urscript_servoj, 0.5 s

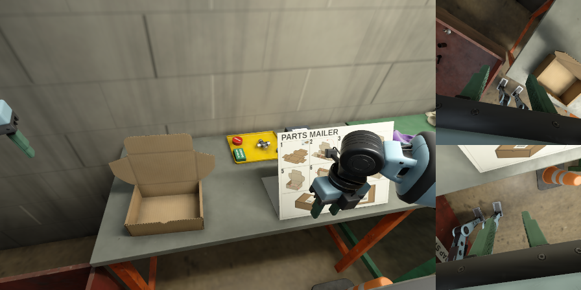R joints 76 72 -74 124 79 -87 51, 354 -340 166, 0 0 -100, -1 -100 0, 43. L joints 93 54 -59 92 78 -109 52, 509 382 337, 13 5 -99, 34 -94 0, 60. Torso joints 500. Base. Head -10 40. Camera 120 -13 635, 76 -13 -64, -17 -98 0
servoj([1.3261, 1.2624, -1.2879, 2.1629, 1.3801, -1.5241, 0.8945]) # right
rq_move(155) # right
servoj([1.6158, 0.9509, -1.0285, 1.6065, 1.3614, -1.8989, 0.9104]) # left
rq_move(116) # left
set_torso([0.500])
set_base([0.000, 0.000, 0.0000])
set_head([-0.1745, 0.6974])

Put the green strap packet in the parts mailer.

servoj([1.3261, 1.2650, -1.2879, 2.1614, 1.3813, -1.5219, 0.8908]) # right
servoj([1.6187, 0.9467, -1.0293, 1.6066, 1.3607, -1.9016, 0.9137]) # left
set_base([0.025, -0.041, -0.0465])
set_head([-0.1723, 0.6977])
